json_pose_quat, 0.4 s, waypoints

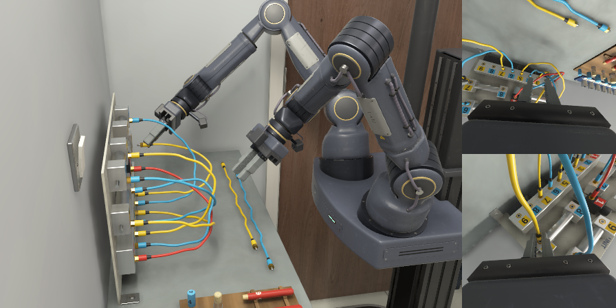R 637 -227 181, 70 49 -52, 0 73 68, 10. L 416 25 189, 70 9 -70, -23 97 -10, 23. Base. Camera 617 1055 727, -15 -89 -42, -99 17 0
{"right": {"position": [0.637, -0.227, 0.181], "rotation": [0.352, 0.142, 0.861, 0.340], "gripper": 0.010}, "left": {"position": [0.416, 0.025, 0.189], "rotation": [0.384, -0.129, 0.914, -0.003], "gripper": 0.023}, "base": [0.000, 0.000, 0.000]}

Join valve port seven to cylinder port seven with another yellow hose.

{"right": {"position": [0.659, -0.227, 0.183], "rotation": [0.358, 0.145, 0.859, 0.337], "gripper": 0.000}}
